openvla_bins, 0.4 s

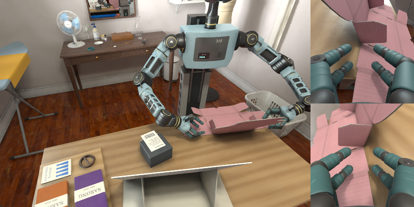R 236 135 967, 89 30 36, -3 81 -59, 36, tips 19 -26 130, 19 26 131, -19 26 130, -19 -26 130. L 620 100 1002, -87 45 19, -28 -78 56, 37, tips 18 27 130, 19 -26 130, -19 -26 131, -19 26 130. Base. Camera 1520, -2 -80 -60

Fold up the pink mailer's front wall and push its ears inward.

120 115 138 77 106 109 77 128 124 129 128 136 130 128 136 130 128 120 130 132 112 139 79 157 136 76 128 132 129 128 119 130 128 119 130 128 137 130 128 128 128
